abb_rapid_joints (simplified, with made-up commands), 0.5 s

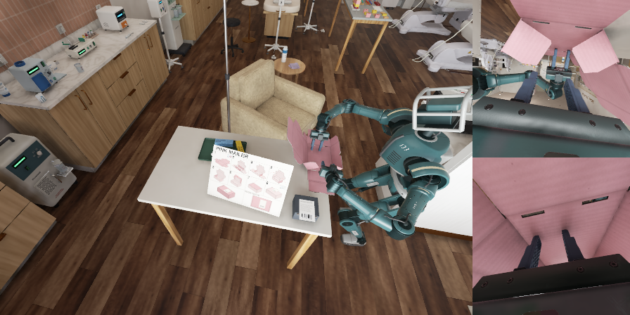R joints 77 37 -73 93 -85 79 -37, 495 -83 868, 0 42 -91, -100 -1 -1, 40. L joints 82 60 -83 98 -31 57 -81, 461 125 962, -4 -93 -37, 99 -8 10, 50. Torso joints 288. Base. Camera 826 972 1929, 13 -63 -76, -98 -20 0
T_ROB_R: MoveAbsJ [77.3,36.5,-73.4,92.6,-85.3,79.2,-37.0], v10, fine, tool0;
T_ROB_R: g_MoveTo 39.5;
T_ROB_L: MoveAbsJ [81.7,59.8,-83.3,98.2,-30.7,57.1,-80.9], v10, fine, tool0;
T_ROB_L: g_MoveTo 49.6;
Set_torso [287.5];
Set_base [0.0,0.0,0.0];

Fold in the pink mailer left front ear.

T_ROB_R: MoveAbsJ [76.4,36.3,-74.1,92.5,-85.9,78.7,-37.2], v20, fine, tool0;
T_ROB_R: g_MoveTo 40.3;
T_ROB_L: MoveAbsJ [73.0,52.0,-79.8,96.0,-22.4,47.8,-85.4], v150, fine, tool0;
T_ROB_L: g_MoveTo 109.6;
Set_base [0.1,0.0,0.0];
